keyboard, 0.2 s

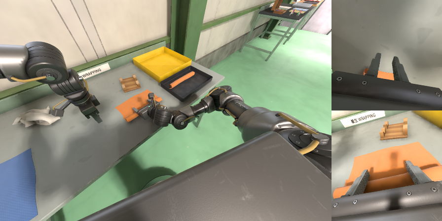R -140 493 429, -60 41 69, 75 -1 66, 89. L -326 437 299, 0 100 0, -67 0 75, 29. Base. Head -22 52. Camera 523, 0 79 62, 100 0 0

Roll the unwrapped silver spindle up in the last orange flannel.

R> a4 f2 w4
